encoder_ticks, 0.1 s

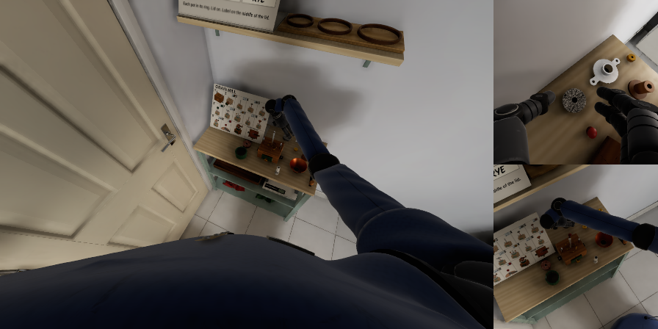R joints 45 4 -30 52 -68 -100 -121, 942 -169 77, 15 -52 -84, -89 -44 12, 72, tips 0 -48 177, 15 46 178, -15 46 178. Torso joints 930. Base. Camera 128 5 930, 51 7 -86, 13 -99 0
2558,2094,1705,2643,1271,907,675,72,0,-48,177,15,46,178,-15,46,178,930,0,0,2048

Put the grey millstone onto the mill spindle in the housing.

2564,2099,1684,2630,1272,935,673,72,0,-48,177,15,47,178,-15,47,178,930,0,0,2048
